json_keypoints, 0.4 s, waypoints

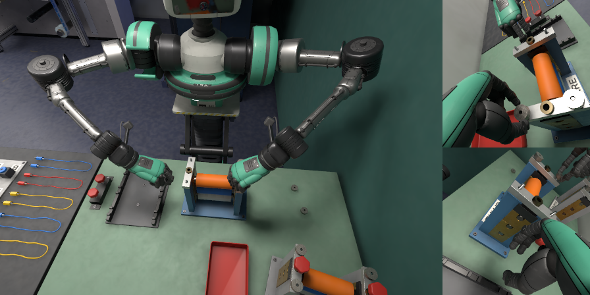R 388 -128 171, 0 -1 -100, 2 100 -1, 34, tips 15 22 124, 24 71 125, 6 71 125, -10 40 66, -21 39 60. L 422 146 237, 0 -1 -100, -23 97 -1, 14, tips 16 -26 125, 16 -67 126, 7 -45 63, -10 -43 56, -22 -42 51. Base. Camera 775 98 849, -62 -3 -78, -6 100 1
{"right": {"points": [388.3, -126.5, 291.3, 387.2, -155.0, 171.7, 388.5, -100.9, 171.0], "thumb": [14.9, 22.1, 124.2], "index": [23.8, 71.0, 125.4], "middle": [5.9, 71.4, 125.3], "ring": [-9.8, 40.2, 66.0], "little": [-21.4, 38.7, 59.7]}, "left": {"points": [422.1, 147.3, 356.7, 418.4, 163.2, 236.6, 426.3, 129.7, 236.9], "thumb": [16.2, -26.3, 124.6], "index": [15.6, -67.0, 125.5], "middle": [6.5, -44.5, 63.5], "ring": [-9.9, -42.8, 56.4], "little": [-21.9, -41.5, 51.2]}, "base": [0.0, 0.0, 0.000]}

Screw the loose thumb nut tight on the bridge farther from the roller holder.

{"right": {"points": [387.9, -126.3, 291.2, 386.8, -154.8, 171.5, 388.1, -100.7, 170.8], "thumb": [15.0, 21.4, 124.2], "middle": [5.9, 70.9, 125.3], "ring": [-9.8, 40.6, 65.8], "little": [-21.2, 38.6, 59.7]}, "left": {"points": [440.5, 152.0, 356.2, 438.4, 161.2, 236.1, 443.1, 141.1, 236.3], "thumb": [15.6, -33.3, 123.0], "index": [16.1, -60.9, 124.0], "middle": [6.5, -43.5, 72.9], "ring": [-9.9, -40.3, 64.5], "little": [-20.9, -39.5, 58.2]}, "base": [0.0, 0.1, 0.000]}
